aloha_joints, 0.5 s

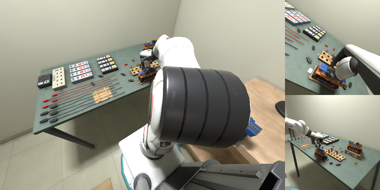R joints 39 -13 124 28 42 -70, 498 -223 117, 12 -2 -99, 99 -10 12, 0, tips 22 55 176, 24 77 178, 9 64 89, -14 61 79, -31 60 72. Torso joints 351. Base. Camera 1 117 589, 50 -32 -80, -54 -84 0
[0.684, -0.224, 2.171, 0.492, 0.734, -1.217, 0.00, 0.022, 0.055, 0.176, 0.024, 0.077, 0.178, 0.009, 0.064, 0.089, -0.014, 0.061, 0.079, -0.031, 0.060, 0.072, 0.351, 0.000, 0.000, 0.000]

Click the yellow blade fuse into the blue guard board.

[0.685, -0.204, 2.197, 0.531, 0.701, -1.249, 0.00, 0.026, 0.094, 0.158, 0.031, 0.037, 0.157, 0.009, 0.064, 0.089, -0.015, 0.061, 0.079, -0.031, 0.060, 0.072, 0.350, 0.000, 0.000, 0.000]
